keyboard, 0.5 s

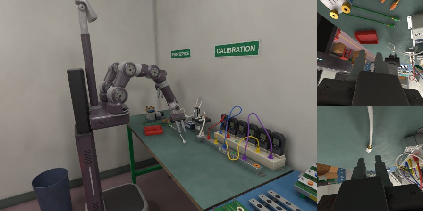R 128 469 1112, 20 73 -65, 95 1 30, 23. L -1 312 1525, -13 77 -63, 98 -1 -22, 23. Base. Camera 533, -1 25 97, 100 5 0

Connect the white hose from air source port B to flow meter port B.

R> d7 f27 s20 e1
